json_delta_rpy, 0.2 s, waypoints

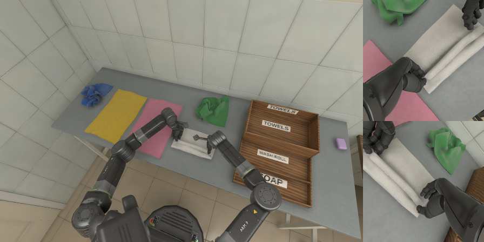R 555 -113 39, -32 1 -95, 93 20 -31, 28, tips 15 25 124, 21 68 126, 4 69 125, -13 69 122, -28 71 110. L 558 92 28, -57 0 -82, -80 21 56, 0, tips 12 -46 121, 17 -58 125, 3 -56 124, -13 -51 122, -28 -53 110. Base. Camera 140 -170 1010, 48 24 -84, 35 -94 -7

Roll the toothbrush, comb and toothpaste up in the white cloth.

{"right": {"position": {"x": -0.8, "y": 0.7, "z": 3.2}, "rotation": {"roll": -0.3, "pitch": -3.2, "yaw": 0.0}, "grip": 0.38, "thumb": {"thumb_x": 0.0, "thumb_y": -4.2, "thumb_z": 0.0}, "index": {"index_x": 0.0, "index_y": 3.2, "index_z": 0.0}, "middle": {"middle_x": 0.0, "middle_y": 3.2, "middle_z": 0.0}, "ring": {"ring_x": 0.0, "ring_y": 4.2, "ring_z": 0.0}, "little": {"little_x": 0.0, "little_y": 3.1, "little_z": 0.0}}, "left": {"position": {"x": 0.0, "y": 0.1, "z": 0.0}, "thumb": {"thumb_x": 6.0, "thumb_y": -22.9, "thumb_z": -12.0}, "index": {"index_x": 3.0, "index_y": 18.8, "index_z": -7.6}, "middle": {"middle_x": 1.5, "middle_y": 7.0, "middle_z": -3.5}, "ring": {"ring_x": 0.0, "ring_y": -0.6, "ring_z": 0.0}, "little": {"little_x": 0.0, "little_y": -0.1, "little_z": 0.0}}, "base": {"forward": 0.0, "left": -0.1, "turn_left": 0.0}}
